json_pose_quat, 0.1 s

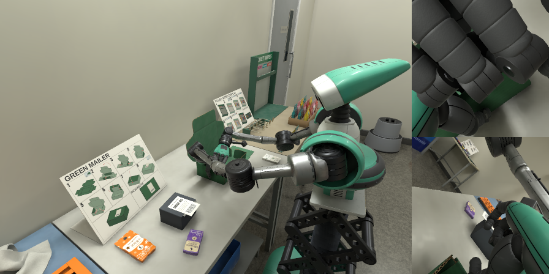R 486 116 103, 2 53 -85, -41 78 48, 29, tips 16 17 107, 16 78 107, 6 43 74, -10 40 66, -21 39 60. L 559 77 30, -1 2 -100, 13 99 2, 5, tips 16 -38 123, 20 -59 125, 4 -57 123, -12 -56 122, -28 -57 110. Base. Camera 54 990 758, 46 -78 -43, -86 -50 -1
{"right": {"position": [0.486, 0.116, 0.103], "rotation": [0.068, -0.196, 0.941, 0.268], "gripper": 0.029, "thumb": [0.016, 0.017, 0.107], "index": [0.016, 0.078, 0.107], "middle": [0.006, 0.043, 0.074], "ring": [-0.010, 0.040, 0.066], "little": [-0.021, 0.039, 0.060]}, "left": {"position": [0.559, 0.077, 0.030], "rotation": [0.004, -0.063, -0.998, -0.011], "gripper": 0.005, "thumb": [0.016, -0.038, 0.123], "index": [0.020, -0.059, 0.125], "middle": [0.004, -0.057, 0.123], "ring": [-0.012, -0.056, 0.122], "little": [-0.028, -0.057, 0.110]}, "base": [0.000, 0.000, 0.000]}

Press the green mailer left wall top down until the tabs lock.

{"right": {"position": [0.487, 0.116, 0.091], "thumb": [0.016, 0.016, 0.107], "index": [0.016, 0.078, 0.108], "middle": [0.006, 0.043, 0.075]}, "left": {"position": [0.559, 0.077, 0.023], "rotation": [0.007, -0.063, -0.998, -0.013], "gripper": 0.000, "thumb": [0.016, -0.049, 0.119], "index": [0.020, -0.055, 0.124], "middle": [0.004, -0.054, 0.122], "ring": [-0.013, -0.055, 0.121]}}
